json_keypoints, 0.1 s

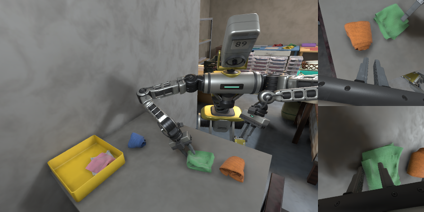R 352 -214 24, -4 50 -86, -4 86 50, 34. L 314 41 130, 28 -38 -88, -81 -59 0, 14. Base. Camera 982 -187 637, -86 -23 -45, -22 97 -8
{"right": {"points": [356.8, -273.8, 128.0, 353.0, -236.7, 10.8, 350.8, -190.5, 37.7]}, "left": {"points": [280.4, 86.5, 235.9, 300.4, 31.0, 130.0, 327.7, 50.9, 130.1]}, "base": [0.0, 0.0, 0.000]}

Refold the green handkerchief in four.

{"right": {"points": [356.7, -270.7, 127.9, 353.0, -233.5, 10.8, 350.8, -187.3, 37.7]}}
